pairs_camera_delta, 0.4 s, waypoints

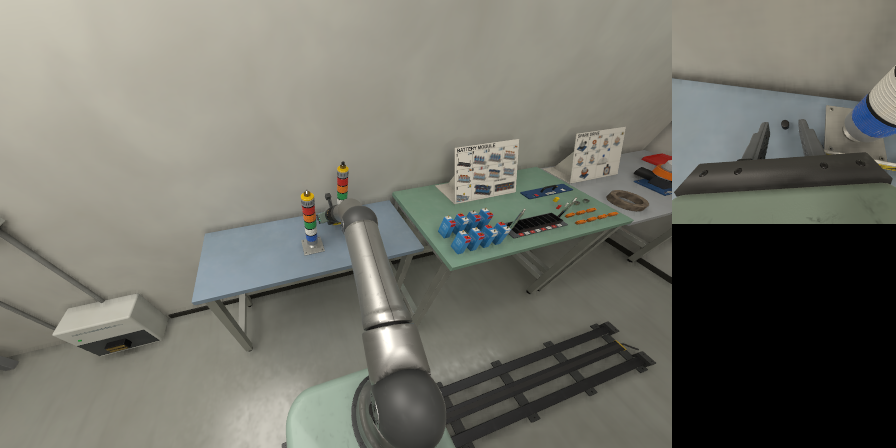R -69 -38 1166, -39 4 92, 86 -35 37, 41. Base. Camera 1590, 0 -72 -69

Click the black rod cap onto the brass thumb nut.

position x=-16 y=+19 z=+57 rotation rx=+1.4 ry=-0.6 rz=+0.9 | base forward=+0 left=+0 turn_left=+0.0
